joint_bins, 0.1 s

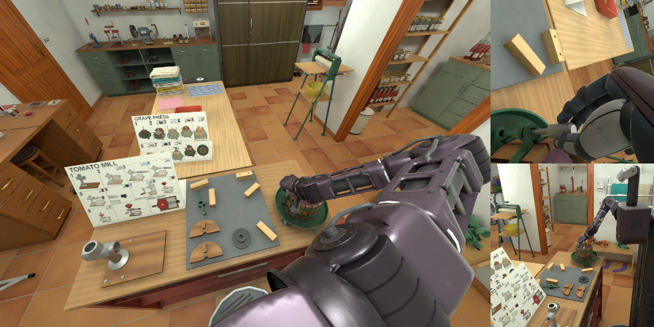R joints 24 92 -75 124 -2 -44 76, 330 -401 1033, 3 -34 -94, 100 9 0, 7, tips 13 30 105, 20 50 106, 6 49 106, -8 36 47, -19 35 42. Torso joints 893. Base. Camera 116 -48 1613, 56 -37 -74, -55 -83 0

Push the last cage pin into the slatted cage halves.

127 124 127 124 124 128 131 0 128 128 128 128 128 128 128 128 128 128 128 128 128 128 128 128 128 128 128
